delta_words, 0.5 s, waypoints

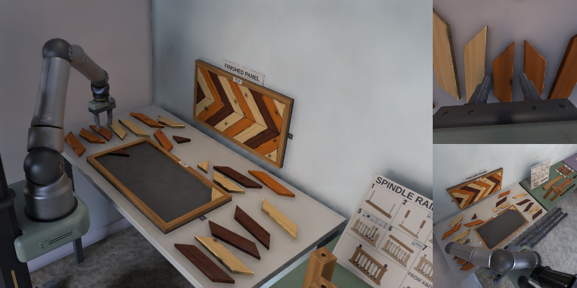R -455 837 1627, 2 100 2, -66 2 -75, 53. Base. Camera 888, 3 49 87, 100 -6 0

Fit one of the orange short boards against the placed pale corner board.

R left 14 down 11 away 24 tipnear 1 cw 6 tipleft 1
